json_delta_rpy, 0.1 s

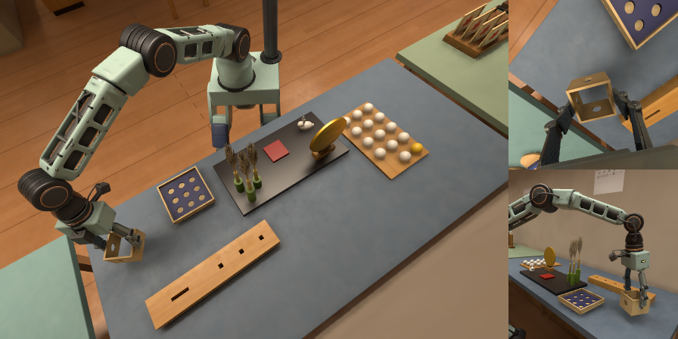R 663 -294 94, 18 2 -98, -11 99 0, 79. Base. Camera 793 139 772, -47 -8 -88, -2 100 -8

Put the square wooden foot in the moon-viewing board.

{"arm": {"position": {"x": -17.2, "y": 16.1, "z": 3.5}, "rotation": {"roll": 0.1, "pitch": 0.2, "yaw": 1.1}, "grip": 0.54}}
